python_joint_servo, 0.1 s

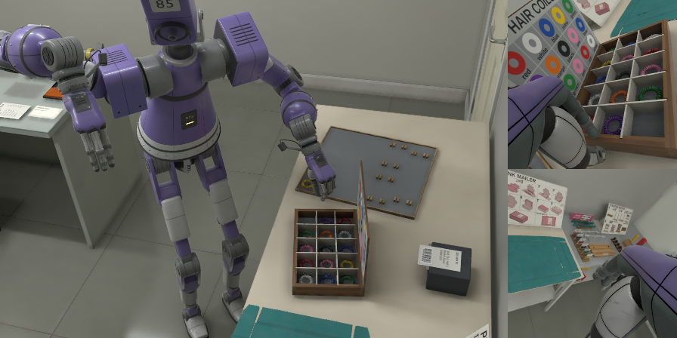R joints 17 126 28 101 116 -71 27, 431 -321 572, 0 0 -100, 100 0 0, 96, tips 15 -12 123, 21 106 124, 4 106 125, -13 107 122. L joints -12 40 6 131 17 -59 32, 344 301 85, 8 0 -100, -99 -10 -8, 4, tips 15 -33 124, 16 -61 125, 7 -43 74, -10 -40 66. Torso joints 490. Base. Camera 1574 -434 1397, -71 30 -64, 43 90 -6
right.servo_j([0.297, 2.200, 0.489, 1.758, 2.023, -1.238, 0.463])
right.gripper.move(0.096)
right.move_thumb(0.015, -0.012, 0.123)
right.move_index(0.021, 0.106, 0.124)
right.move_middle(0.004, 0.106, 0.125)
right.move_ring(-0.013, 0.107, 0.122)
left.servo_j([-0.210, 0.693, 0.108, 2.295, 0.305, -1.038, 0.554])
left.gripper.move(0.004)
left.move_thumb(0.015, -0.033, 0.124)
left.move_index(0.016, -0.061, 0.125)
left.move_middle(0.007, -0.043, 0.074)
left.move_ring(-0.010, -0.040, 0.066)
torso.move(0.490)
base.move(0.000, 0.000, 0.000)

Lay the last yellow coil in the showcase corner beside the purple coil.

right.servo_j([0.299, 2.200, 0.489, 1.760, 2.022, -1.239, 0.464])
left.servo_j([-0.440, 0.752, 0.267, 2.355, 0.421, -0.975, 0.513])
left.gripper.move(0.005)
